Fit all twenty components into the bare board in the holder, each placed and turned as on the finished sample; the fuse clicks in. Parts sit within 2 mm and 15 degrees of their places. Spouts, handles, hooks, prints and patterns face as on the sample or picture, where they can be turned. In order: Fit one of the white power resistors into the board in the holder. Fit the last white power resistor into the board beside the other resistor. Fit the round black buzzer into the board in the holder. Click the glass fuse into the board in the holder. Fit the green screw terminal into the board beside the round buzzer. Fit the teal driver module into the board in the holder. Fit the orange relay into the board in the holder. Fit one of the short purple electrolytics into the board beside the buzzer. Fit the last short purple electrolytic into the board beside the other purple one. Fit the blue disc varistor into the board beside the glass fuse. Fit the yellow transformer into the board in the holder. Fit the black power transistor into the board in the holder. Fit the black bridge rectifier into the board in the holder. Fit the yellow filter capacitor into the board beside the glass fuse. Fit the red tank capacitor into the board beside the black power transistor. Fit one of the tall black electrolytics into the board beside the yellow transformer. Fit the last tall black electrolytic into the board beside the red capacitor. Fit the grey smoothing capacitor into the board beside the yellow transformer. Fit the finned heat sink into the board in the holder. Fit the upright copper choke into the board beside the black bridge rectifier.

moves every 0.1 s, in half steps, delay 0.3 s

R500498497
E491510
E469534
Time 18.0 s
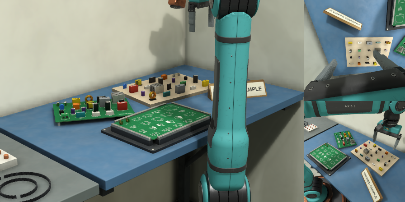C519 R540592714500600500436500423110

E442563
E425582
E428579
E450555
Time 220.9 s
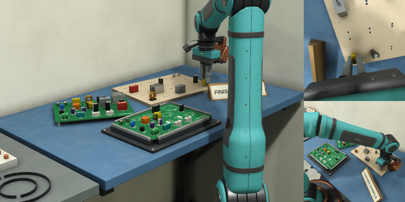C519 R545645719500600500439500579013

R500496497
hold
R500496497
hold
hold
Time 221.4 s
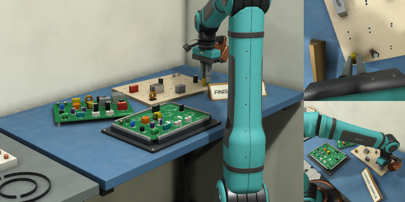C519 R545644719500600500439500579013

R500472497
R498448496
R491434483
R478440463500498500500
R458456433500496500500
R441472406500496500500
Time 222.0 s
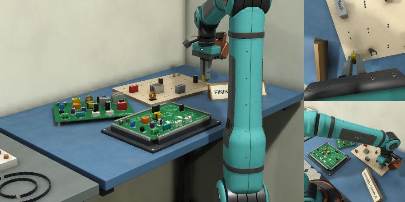C519 R545638718500600500439500579013

R426484384500496500500
R418492371500496500500
R414496364499494502500
R413496363499494502500
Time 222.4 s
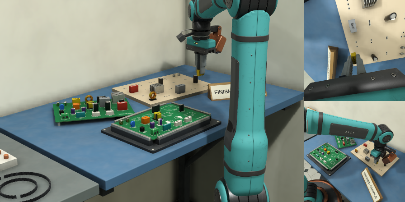C519 R536632704501600500438500578013

R411498362499494502500
R412498363
R413498362499494502500
R412498363
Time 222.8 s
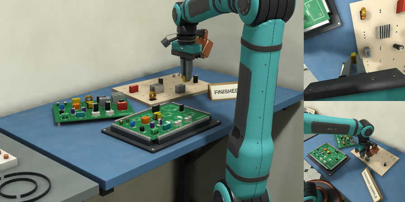C519 R521632682501600500435500576013

R413498363499494502500
R413500363499494501500
R414500366
R415500368499496501500
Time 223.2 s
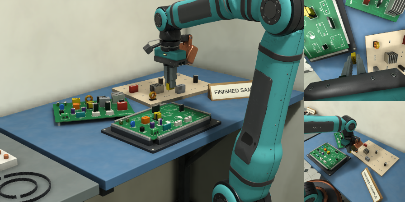C519 R508632661501600500433500574013

R418504374497496503500
R423506381497494503500
R438508402
R454508427
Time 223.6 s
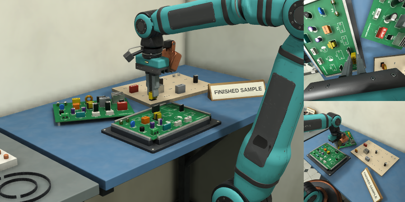C519 R491632636501600501431500572013

R473506456499498501500
hold
hold
hold
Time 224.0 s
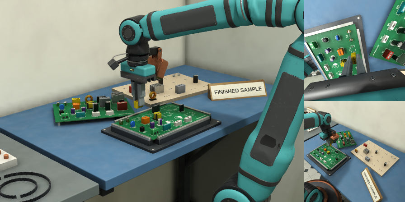C519 R482634622500600500429500571013

hold
hold
hold
R503498500
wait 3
R500510500
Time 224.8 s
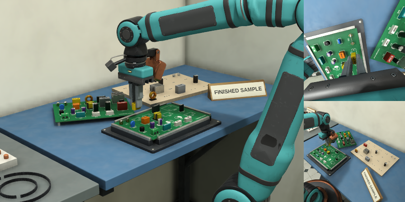C519 R482634621500600500429500570013

R501520499
R501528499
R501528499
R501524499
R501520499
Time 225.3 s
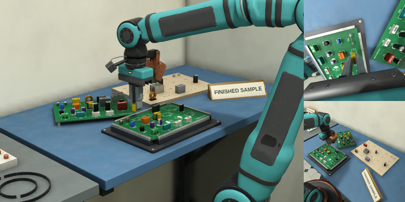C519 R482636621500600500429500570013

R501516499
R503512500
R503508500
R501506499
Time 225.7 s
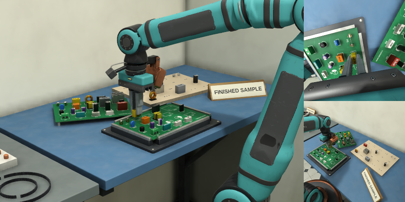C519 R482641621500600500429500570013

hold
hold
hold
R501500499500500500510
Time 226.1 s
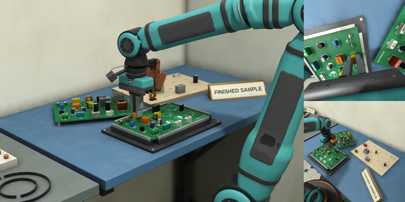C519 R482643621500600500429500570013

R501500499500500500507
hold
hold
hold
hold
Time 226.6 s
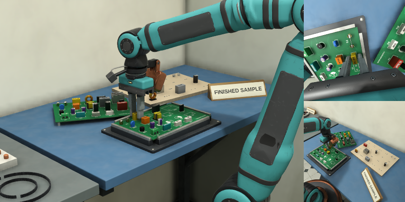C519 R482643621500600500429500570020

R501472499
R500450503
R500448517
R500466537500502500504
R495480569500504500500
R494488599500506500500
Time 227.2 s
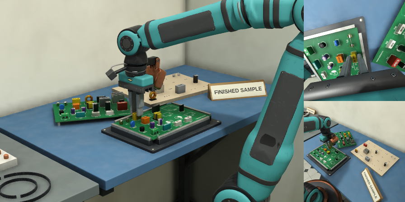C519 R482638622500600500429500570020

R494492623500506500500
R492496637501506499500
R492498644501506499500
R492498646501506499500
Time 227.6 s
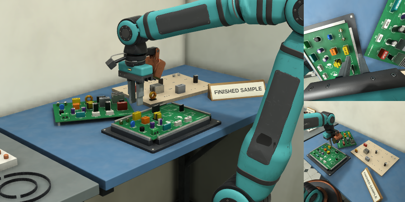C519 R481634634500600500431500572024

R493498646501508501500
R493500648501508501500
R492502648503508500500
R492506647501506498500
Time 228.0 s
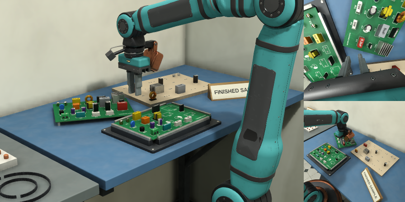C519 R479634659500600499433501575024

R492514640501506498500
R494520630501506498500
R495524601
R495522573503504500500
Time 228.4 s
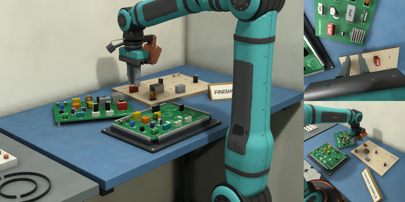C519 R477635684500600499437501577024

R498514542
hold
hold
hold
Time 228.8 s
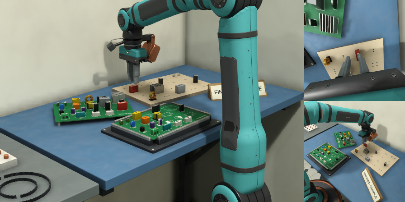C519 R476639701501600499439501579024

hold
R500508497
R500516497
R501522498
R501522498
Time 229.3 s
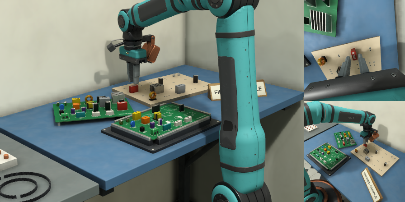C519 R476640703500600500439500579024

R501518498
R500514497
R500510497
R501506498
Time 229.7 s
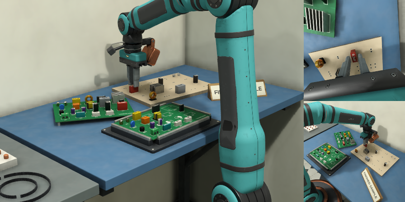C519 R476644703500600500439500579024

R501502498
hold
R500498497500500500487
hold
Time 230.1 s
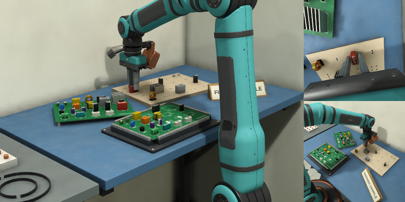C519 R476646703500600500439500579024

hold
hold
R501498498500500500495
hold
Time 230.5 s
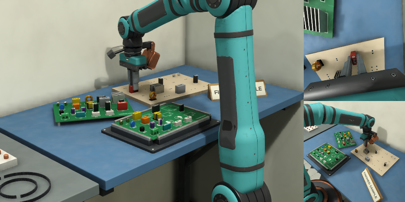C519 R476646703501600500439500579015

hold
R501490498
R501482498
R501462498
R501446496
R511436483
R522438464500498500500
R542450436500496500500
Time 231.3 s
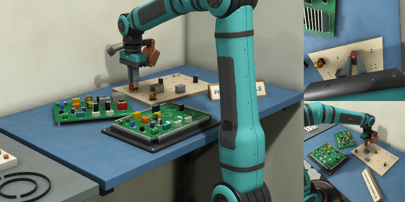C519 R476642703501600500439500579015

R560464410
R573480387500494500500
R583490377500494500500
R586496371500492500500
